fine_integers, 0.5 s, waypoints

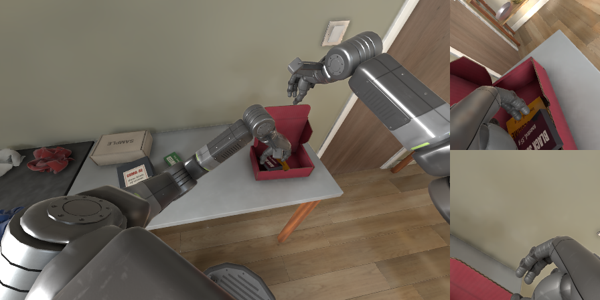R 632 112 1084, 17 12 -98, 79 57 21, 20, tips 15 29 125, 24 65 125, 6 64 126, -10 41 66, -21 39 59. L 512 105 889, 0 12 -99, -74 67 8, 69, tips 15 -5 124, 24 -88 126, 6 -88 126, -10 -40 66, -22 -39 60. Base. Head 31 45. Camera 84 43 1379, 57 37 -74, 52 -85 -2
63150,11225,108425,13834,27026,2824,1995,1541,2937,12451,2377,6463,12493,596,6403,12553,-966,4056,6579,-2111,3897,5945,51153,10463,88904,-12388,28258,1724,6869,1530,-463,12427,2373,-8817,12552,634,-8847,12558,-965,-4027,6565,-2157,-3878,5951,0,0,0,5472,7900

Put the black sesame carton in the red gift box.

63171,11261,108408,13835,27027,2811,1986,1536,2939,12454,2375,6467,12491,595,6400,12556,-973,4080,6646,-2133,3943,5907,51553,10996,86284,-12585,28549,1291,6847,1528,-444,12429,2375,-8799,12553,635,-8830,12556,-961,-4006,6554,-2139,-3879,5955,5,12,-1,5456,7896
